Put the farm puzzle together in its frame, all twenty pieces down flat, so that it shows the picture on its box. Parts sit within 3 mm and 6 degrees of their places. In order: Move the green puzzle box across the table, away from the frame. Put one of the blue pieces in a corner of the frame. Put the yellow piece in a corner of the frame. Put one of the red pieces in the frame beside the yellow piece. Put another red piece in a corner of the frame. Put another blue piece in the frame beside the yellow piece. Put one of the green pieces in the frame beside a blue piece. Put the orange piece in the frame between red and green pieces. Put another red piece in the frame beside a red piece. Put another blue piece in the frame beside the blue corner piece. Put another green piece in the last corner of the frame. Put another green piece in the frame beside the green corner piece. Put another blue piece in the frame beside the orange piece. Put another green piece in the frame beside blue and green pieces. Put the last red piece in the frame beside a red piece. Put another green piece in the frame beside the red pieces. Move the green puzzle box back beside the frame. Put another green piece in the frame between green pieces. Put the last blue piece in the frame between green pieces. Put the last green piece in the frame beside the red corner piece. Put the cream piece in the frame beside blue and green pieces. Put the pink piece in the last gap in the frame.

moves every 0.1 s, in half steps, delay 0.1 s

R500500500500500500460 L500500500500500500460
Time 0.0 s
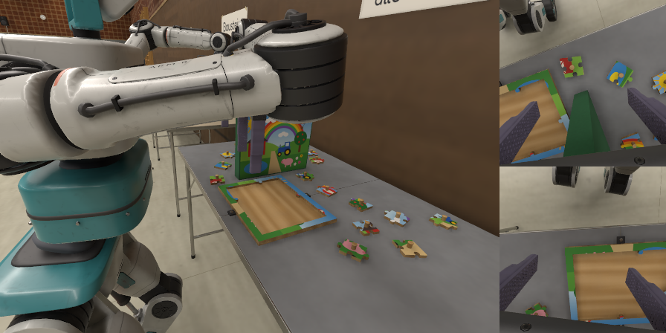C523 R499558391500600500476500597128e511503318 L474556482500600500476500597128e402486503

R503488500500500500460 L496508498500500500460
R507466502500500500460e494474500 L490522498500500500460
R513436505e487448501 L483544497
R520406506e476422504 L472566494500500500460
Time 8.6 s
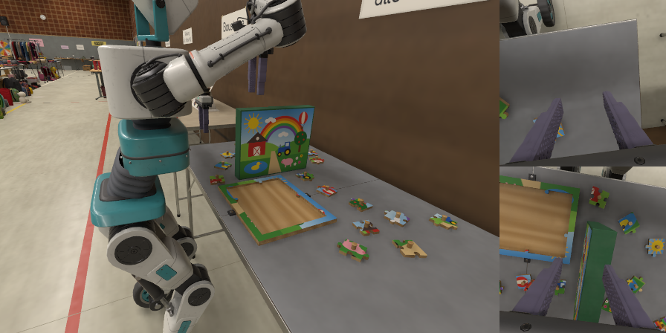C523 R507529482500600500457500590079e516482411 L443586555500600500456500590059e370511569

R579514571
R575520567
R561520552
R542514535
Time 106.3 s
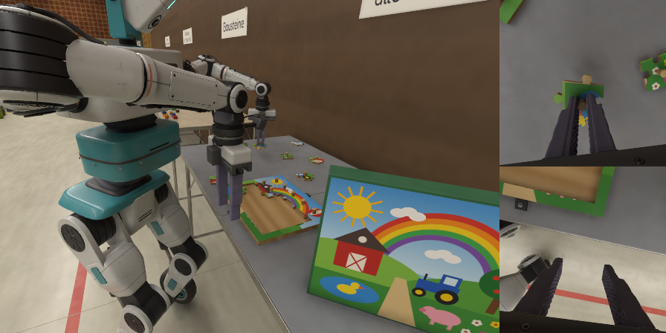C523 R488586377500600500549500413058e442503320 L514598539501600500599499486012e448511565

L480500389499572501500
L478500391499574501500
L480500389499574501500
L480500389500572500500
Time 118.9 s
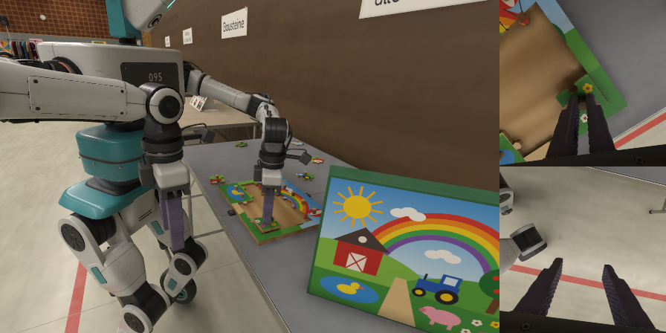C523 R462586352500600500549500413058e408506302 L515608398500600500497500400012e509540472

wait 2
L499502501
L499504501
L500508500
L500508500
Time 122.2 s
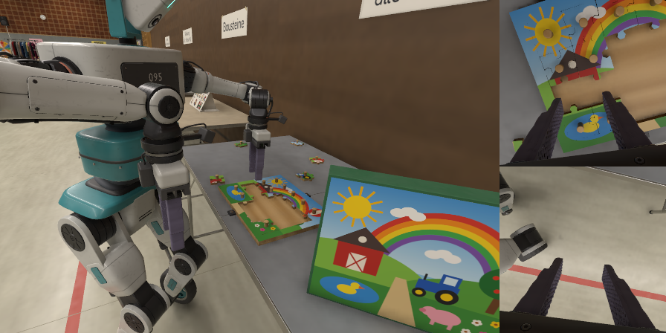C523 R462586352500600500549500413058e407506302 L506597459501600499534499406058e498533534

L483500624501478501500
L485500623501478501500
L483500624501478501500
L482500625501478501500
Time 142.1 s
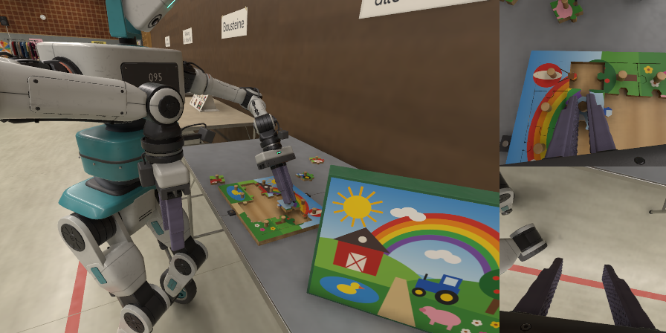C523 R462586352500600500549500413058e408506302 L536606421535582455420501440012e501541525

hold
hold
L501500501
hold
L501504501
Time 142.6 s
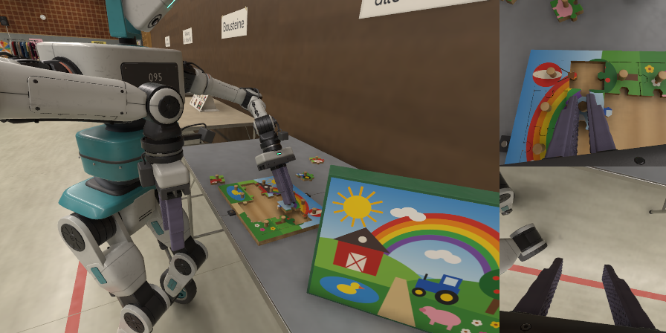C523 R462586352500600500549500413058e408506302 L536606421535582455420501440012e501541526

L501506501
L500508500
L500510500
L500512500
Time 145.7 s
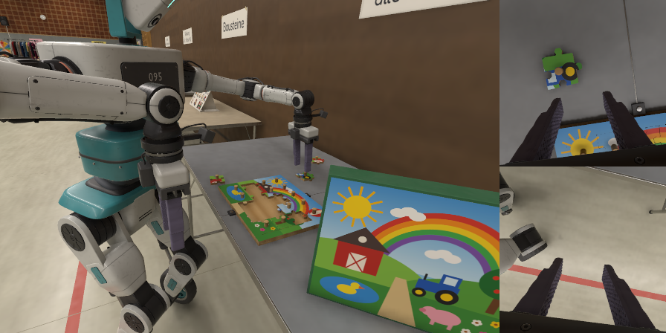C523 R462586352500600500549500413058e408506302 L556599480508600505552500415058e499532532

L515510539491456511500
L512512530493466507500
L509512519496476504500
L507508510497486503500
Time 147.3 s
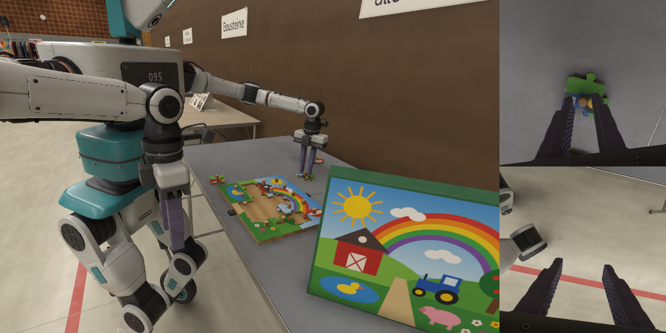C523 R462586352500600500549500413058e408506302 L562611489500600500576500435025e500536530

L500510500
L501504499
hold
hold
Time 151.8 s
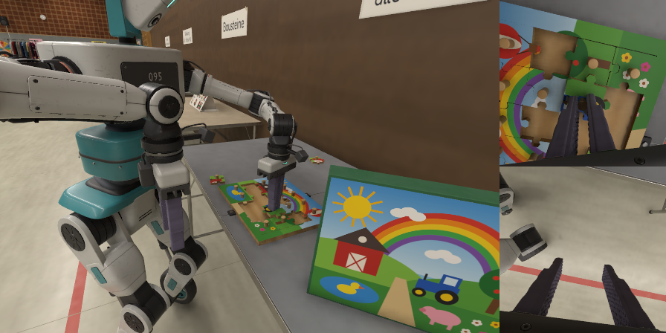C523 R462586352500600500549500413058e408506302 L522609417500600500431501427012e511540491

L500512500
L500512500
L500508500
L500502500
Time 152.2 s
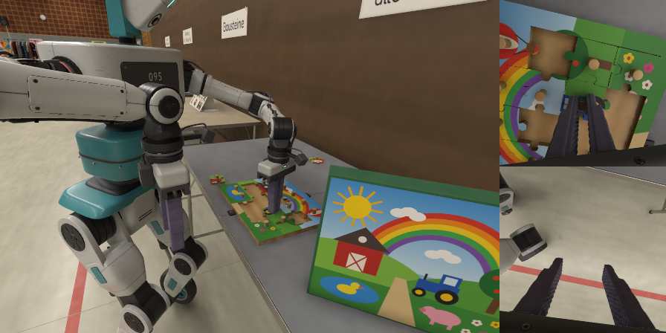C523 R462586352500600500549500413058e408506302 L522611417500600500431500427012e510541491

L500500500500500500518
hold
hold
hold
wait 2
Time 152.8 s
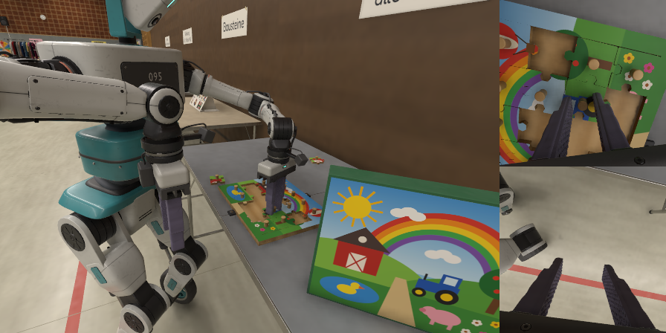C523 R462586352500600500549500413058e408506302 L522611417500600500431500427030e510541491

L500498500
hold
hold
hold
L500476500
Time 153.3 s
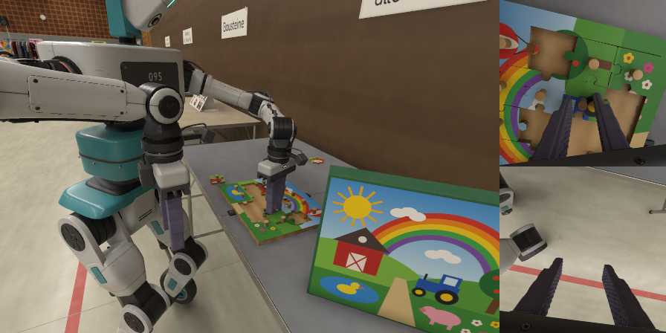C523 R462586352500600500549500413058e408506302 L522611417500600500431500427030e510541491

L501450501500498500528
L507444513500494500500
L515450530499490499500
L529466553497484497500
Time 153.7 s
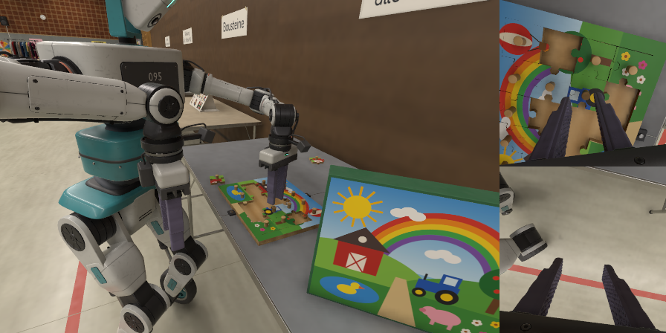C523 R462586352500600500549500413058e408506302 L523600420501600500435501424055e511537495

L539480570496476496500
L548492590494470494500
L554498603496466493500
L557502609497464491500
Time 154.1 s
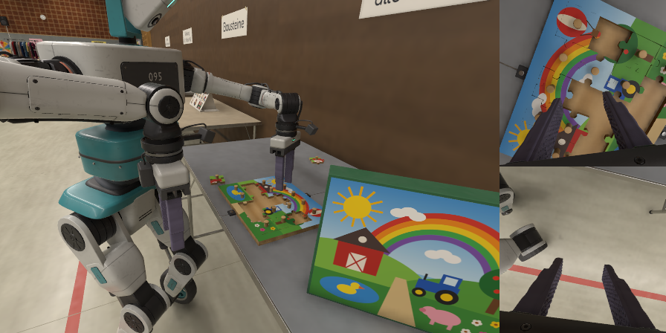C523 R462586352500600500549500413058e408506302 L534597440506600497453500412058e508535514

L558502607496466490500
L557500609497466491500
L558500610497466491500e465480567
L558500610499466490500
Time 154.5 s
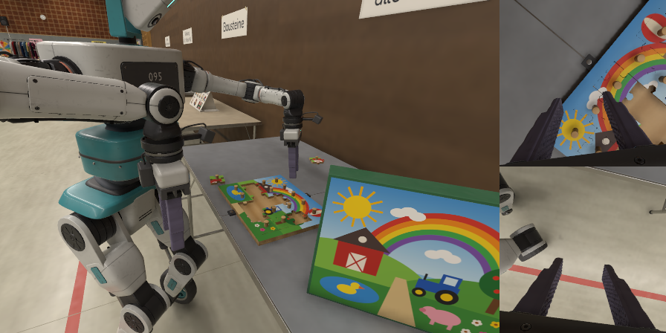C523 R462586352500600500549500413058e408506302 L547597464514599497478500402058e500532531

L557498612499466490500
L557498612500466492500
L556500613502466490500
L554500612502466490500
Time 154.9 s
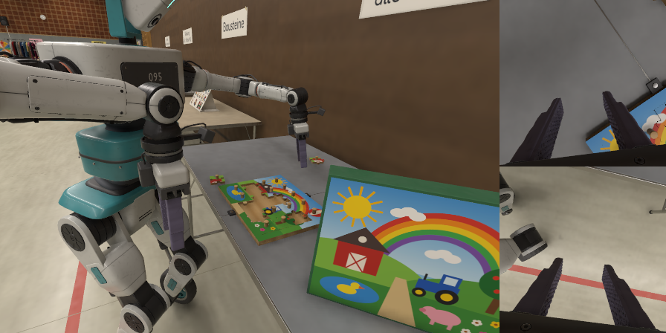C523 R462586352500600500549500413058e408506302 L559597489521598501504500400058e492529542

L553500613502466490500
L551500614502468490500
L553502613503468489500
L547504604504470490500
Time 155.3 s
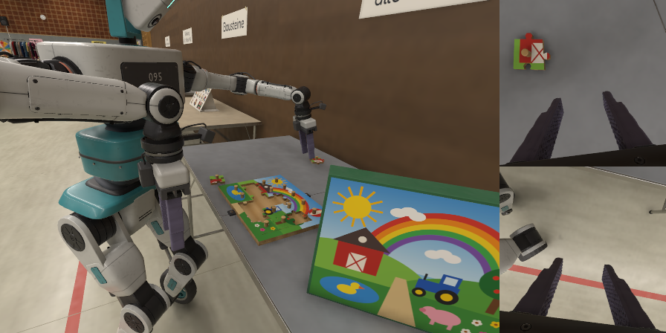C523 R462586352500600500549500413058e408506302 L571597515527596508530500405058e487527546

L539508593504474493500
L531514573503480494500
L523516556503484494500e507498496
L516514537502488496500
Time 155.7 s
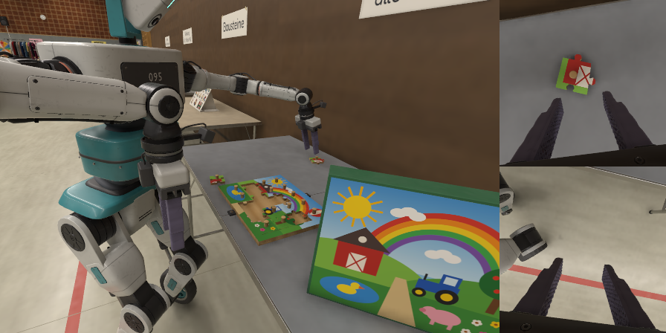C523 R462586352500600500549500413058e408506302 L578600532529595515545500411058e488528546

L509510521503494497500
L504508510501498499500
hold
hold
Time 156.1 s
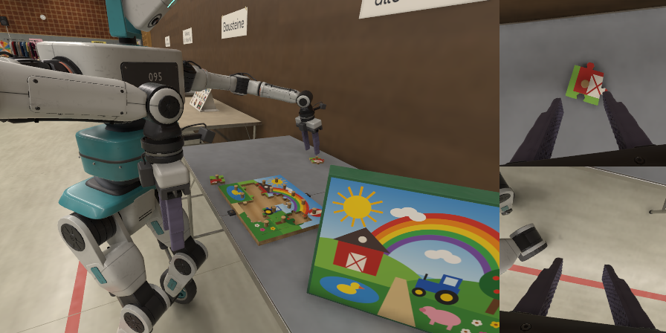C523 R462586352500600500549500413058e408506302 L579601535530594516548500412058e488528546

hold
L515512505500500500467
L532524511
L535532511
L531532509
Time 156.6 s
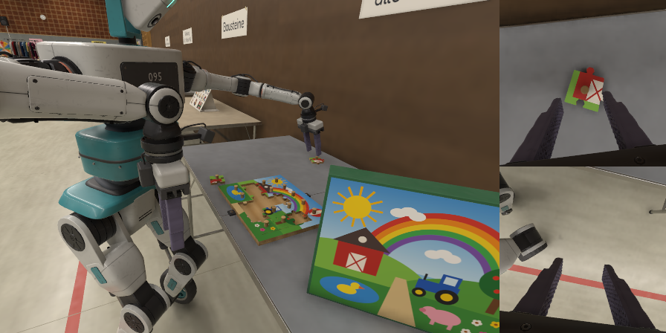C523 R462586352500600500549500413058e408506302 L584605537530594516548500412058e492531541

L520526506501500499500
L511522503
L504516502
L503508500
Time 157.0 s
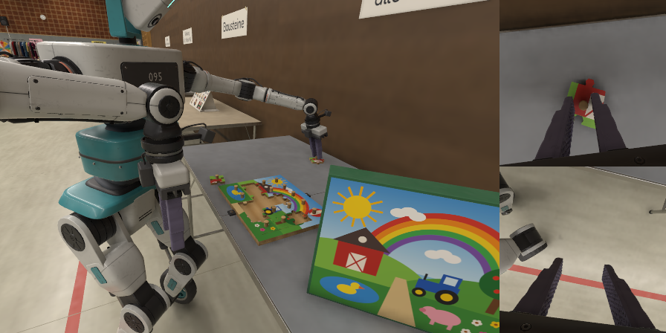C523 R462586352500600500549500413058e408506302 L588611538530594516548500412025e495533537

hold
L500500500
L500500500500500500475
hold
hold
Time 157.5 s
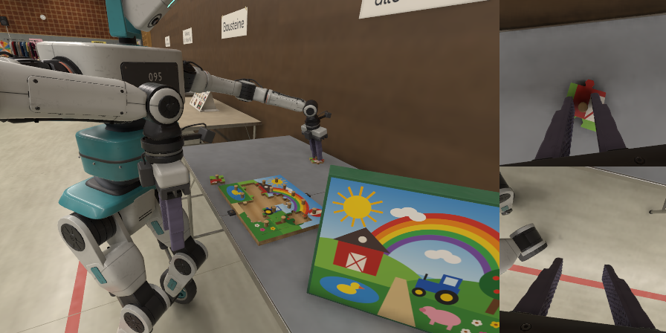C523 R462586352500600500549500413058e408506302 L588611538530594516548500412025e495533537

hold
hold
hold
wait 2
L500480500
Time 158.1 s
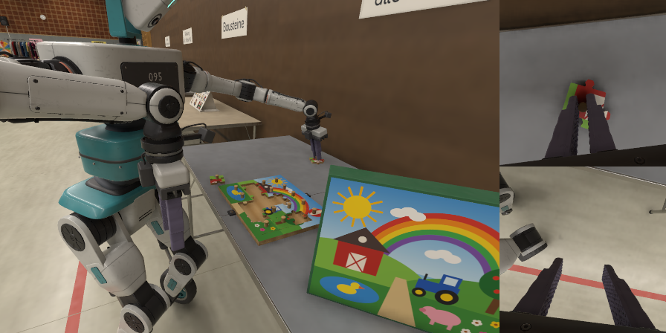C523 R462586352500600500549500413058e408506302 L588611538530594516548500412012e495533537

L497460497
L487446490500498500500
L475442477500496500500
L457454461500494500500
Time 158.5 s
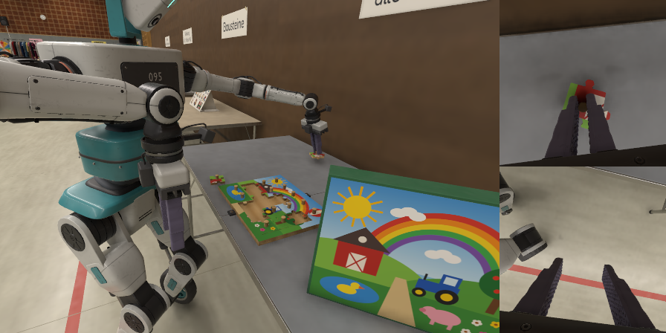C523 R462586352500600500549500413058e408506302 L585600535530594517549500413012e492529541

L440474444500492500500
L425490430500490503500
L415498420500490503500
L410502415500488503500
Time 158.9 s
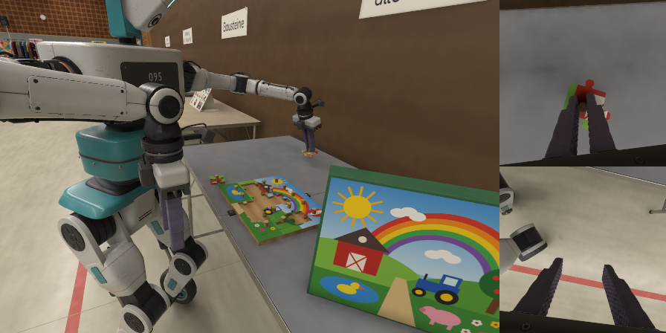C523 R462586352500600500549500413058e408506302 L570596520530594519555500416012e486527547

L408502416498488504500
L410502415497488503500e504500496
L410502415499488501500e513504488
L410502415500488503500e522512479
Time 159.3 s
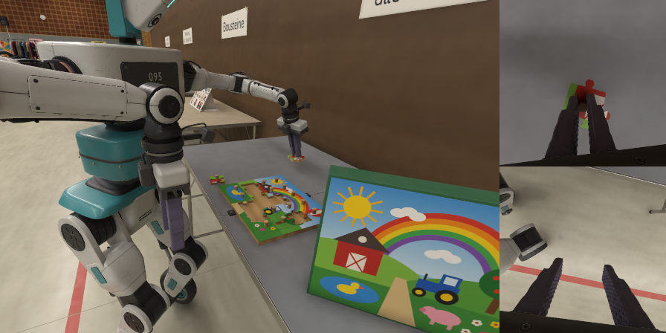C523 R462586352500600500549500413058e408506302 L550596501528594521562499422012e487527547

L409504413500488503500e527516474
L409504413500488503500
L410502415500488503500
L410504415500488503500
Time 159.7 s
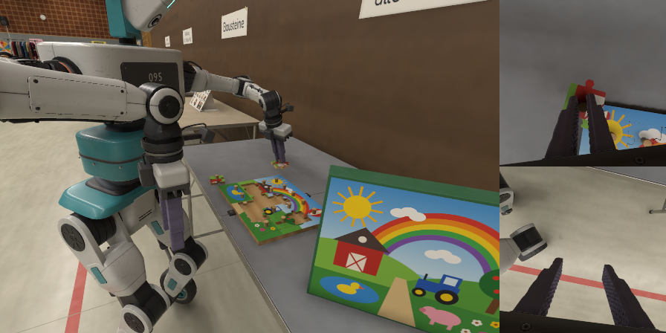C523 R462586352500600500549500413058e408506302 L530596482525594524569500428012e494532539

L410506415500488503500
L418508420499490501500e546518420
L428512431499492501500e544492425
L443518446500492503500e538480433
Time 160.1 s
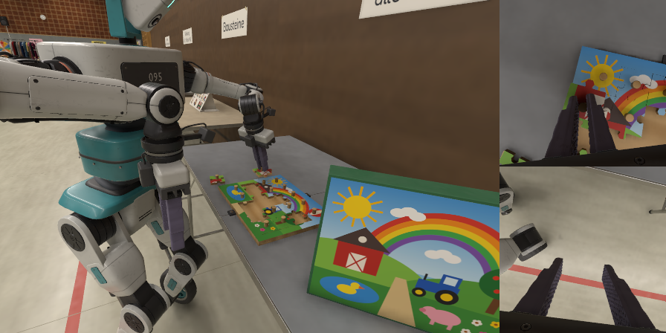C523 R462586352500600500549500413058e408506302 L512598465523594525574499433012e504536522

L456520459500494503500e528484445
L471518472499496501500e516490462
L483516483e509494478
L492520491
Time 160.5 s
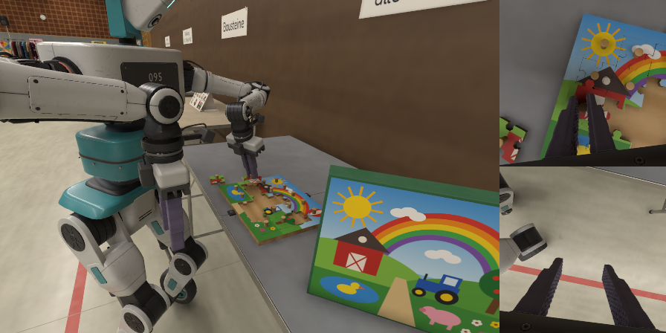C523 R462586352500600500549500413058e408506302 L504602458522594526577500436012e509533513

L497522497
L500518500
L500512500
hold
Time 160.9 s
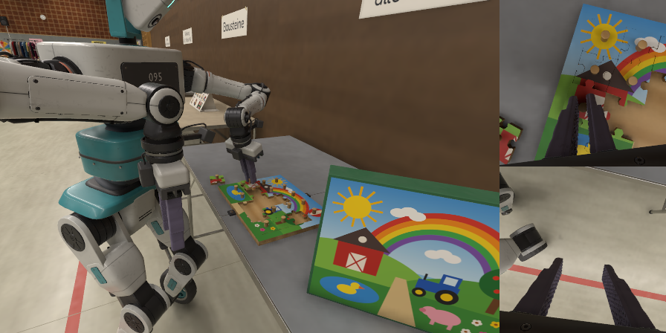C523 R462586352500600500549500413058e408506302 L504606458522594526577500436012e508535513

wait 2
L500500500
L500502500
L500504500
L500506500
L500508500
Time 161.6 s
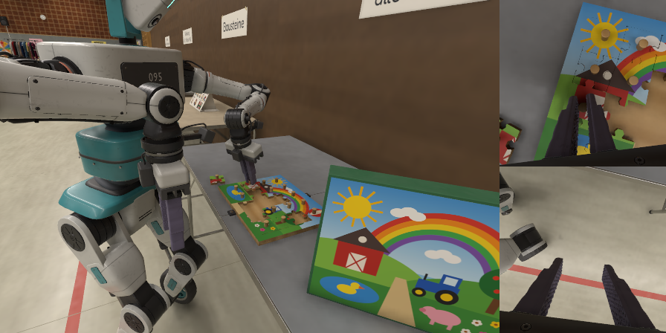C523 R462586352500600500549500413058e408506302 L504607458522594526577500436012e508535513

L500510500
L501510499
L500510500
L500508500
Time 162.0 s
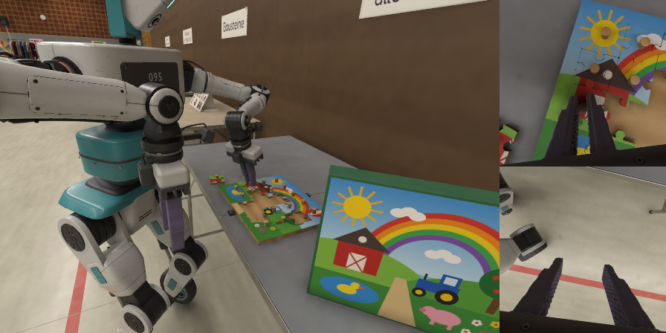C523 R462586352500600500549500413058e408506302 L504609458522594526577500436012e508536512

hold
L500498500500500500518
hold
hold
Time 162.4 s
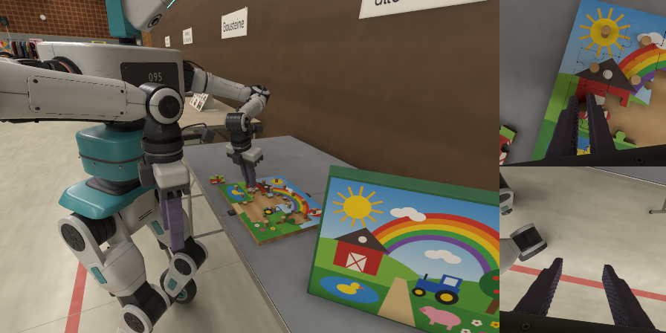C523 R462586352500600500549500413058e408506302 L504610458522594526577500436012e508536512

hold
hold
hold
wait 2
L500476500e504482496
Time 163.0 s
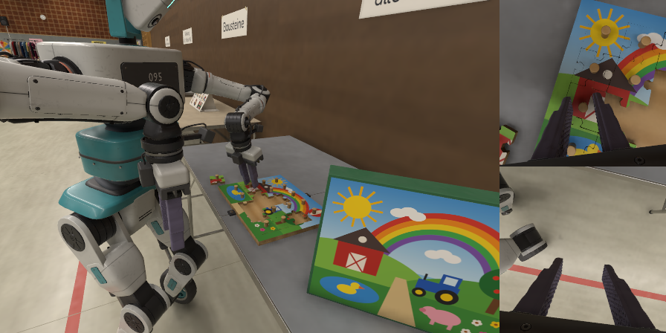C523 R462586352500600500549500413058e408506302 L504610458522594526577500436030e508536512

L499452501500498500528e510458496
L493458504500490500500e509462497
L487476510500478500500e504476496
L480486517500464500500e504472496
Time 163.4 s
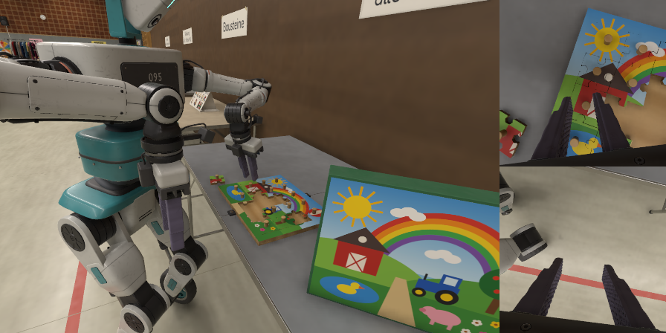C523 R462586352500600500549500413058e408506302 L503601459520594528582500443030e510529512

L468490522500450500500e504468496
L460492525501438501500e501482504
L454496527501430501500e495500513
L451500524500426500500
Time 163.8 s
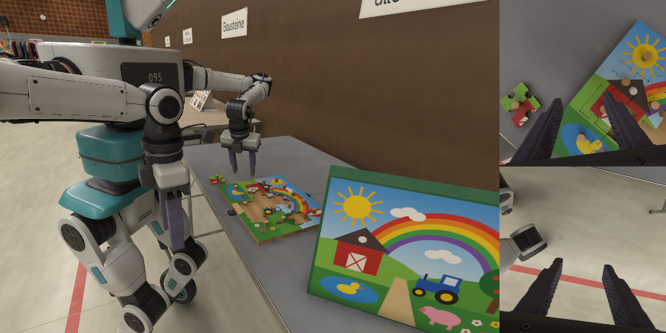C523 R462586352500600500549500413058e408506302 L494600464505594534599500485058e510525513

L451502522500424500500
L450502517501426501500
L452502513501428501500
L459502509500432500500
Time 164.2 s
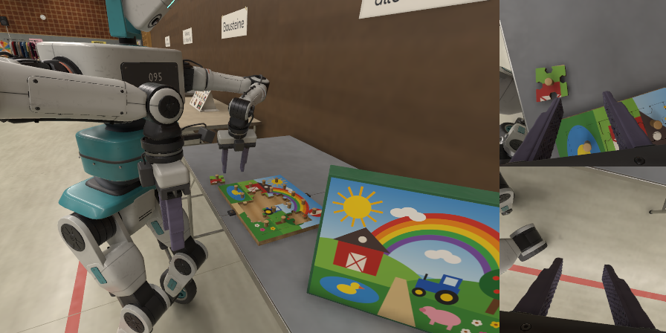C523 R462586352500600500549500413058e408506302 L483600468486594531591500541058e507528520

L464504506500440500500
L470504504500452500500
L479504501499464501500
L487504501499476501500
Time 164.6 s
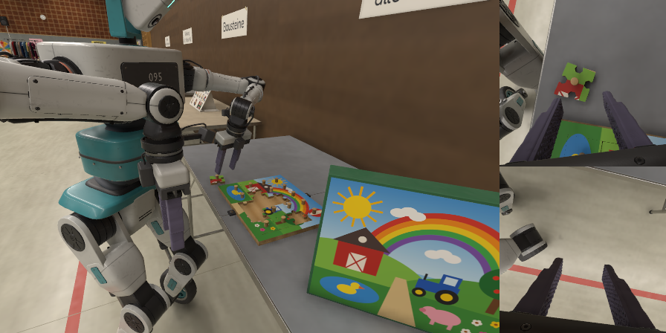C523 R462586352500600500549500413058e408506302 L477601469476594523569500572058e503529527

L493502501500484500500
hold
hold
L486512511501500501467
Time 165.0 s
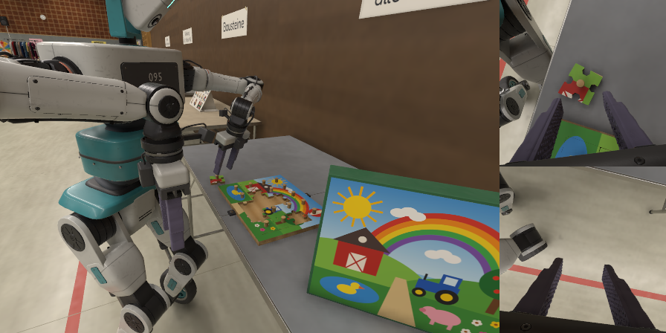C523 R462586352500600500549500413058e408506302 L476601469474594522564500577058e502529529

L471524522e491502514
L468530525
L473532521
L483528514
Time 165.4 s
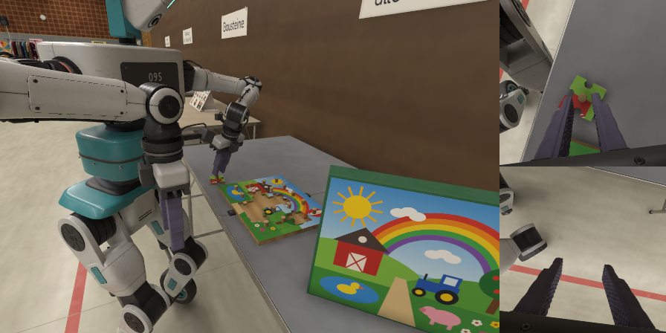C523 R462586352500600500549500413058e408506302 L469608474473594522564500577025e500531532

L493522507
L497516503
L500510500
hold
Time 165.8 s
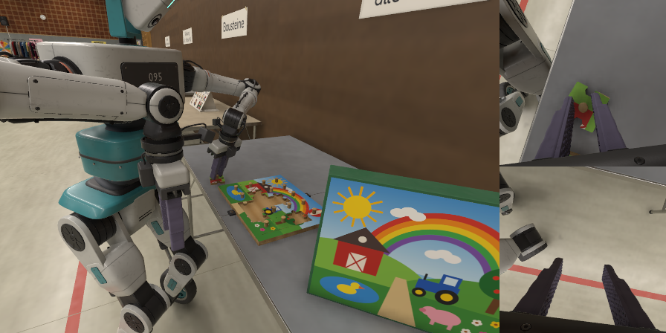C523 R462586352500600500549500413058e408506302 L468611475473594522564500577025e499532532

hold
L500500500499500499475
hold
hold
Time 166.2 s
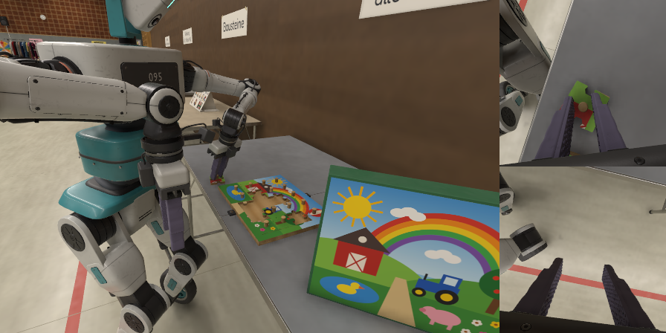C523 R462586352500600500549500413058e408506302 L468611475474594522564500577025e499532532

hold
hold
hold
hold
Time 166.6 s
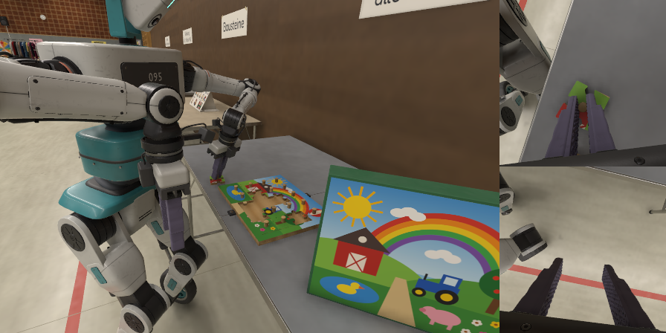C523 R462586352500600500549500413058e408506302 L468611475474594522564500577012e499532532

hold
L500480500
L500460500500502500500
L507456502501512501500
L516460502501522501500
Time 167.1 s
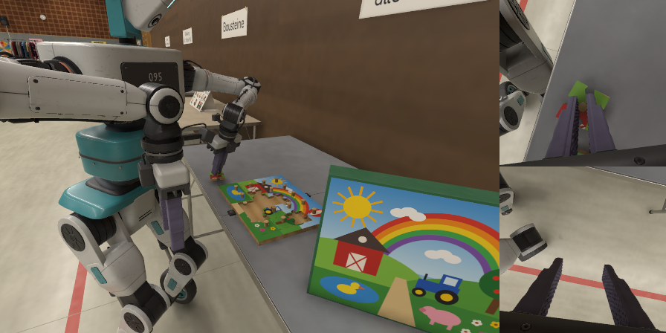C523 R462586352500600500549500413058e408506302 L469605475475594523567500575012e499530533

L528468503500538500500
L540474504500554500500
L550484500500566500500
L557494498501576499500
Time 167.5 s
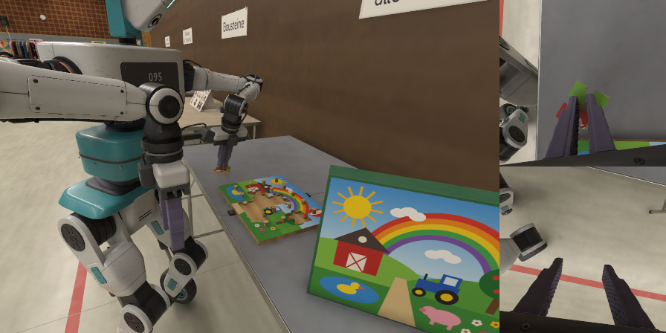C523 R462586352500600500549500413058e408506302 L476599475483594529587501550012e501528530

L561498494501580499500e519490468
L561500489500582500500e515488475
L558500483500582500500e512488480
L556500477499580499500e507490482
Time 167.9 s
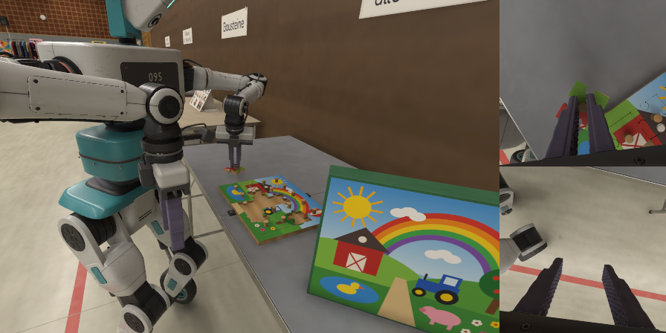C523 R462586352500600500549500413058e408506302 L491599473506594534598501482012e506525522

L553500471499580499500e506488492
L549500467500582500500e504486493
L546500461500582500500
L541500456499582499500
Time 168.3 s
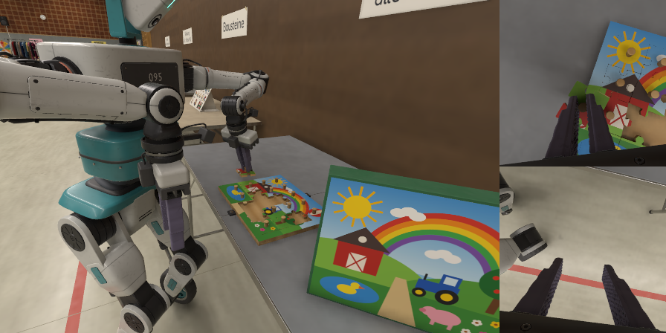C523 R462586352500600500549500413058e408506302 L502599466524594524569501428012e507522520

L534500454499580499500
L528502451499580501500
L524504447499582501500
L518504447500580500500
